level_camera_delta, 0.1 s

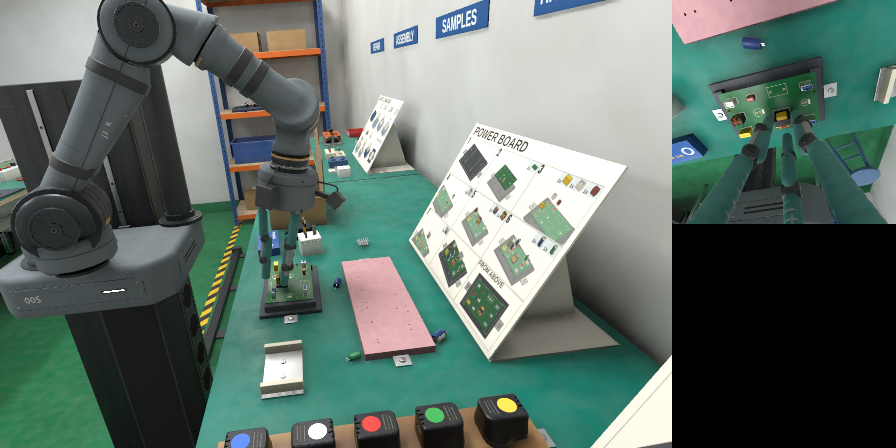R -132 345 658, -21 98 -1, 56 11 -82, 30. Base. Camera 396, -3 36 93, 100 7 0

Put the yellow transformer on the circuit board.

R499498500500500500494 B500500500
